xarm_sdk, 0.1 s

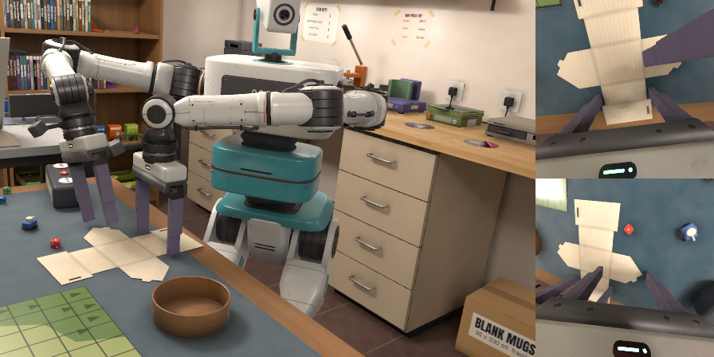R 461 -229 40, 7 29 -95, -49 -82 -29, 100. L 451 -103 14, 0 0 -100, -53 -85 0, 109. Base. Camera 1325 353 459, -92 -25 -30, -29 95 8
right.set_servo_cartesian([461.2, -229.4, 39.8, -163.2, 4.8, -29.6])
right.set_gripper_position(664)
left.set_servo_cartesian([450.8, -102.6, 14.3, -179.9, -0.1, -32.2])
left.set_gripper_position(727)
base.move(0.0, 0.0, 0.0)

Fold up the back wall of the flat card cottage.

right.set_servo_cartesian([461.0, -227.1, 32.3, -162.7, 4.5, -29.6])
left.set_servo_cartesian([450.8, -102.8, 11.0, -179.8, -0.2, -32.2])
left.set_gripper_position(714)
base.move(-0.2, 0.1, 0.0)
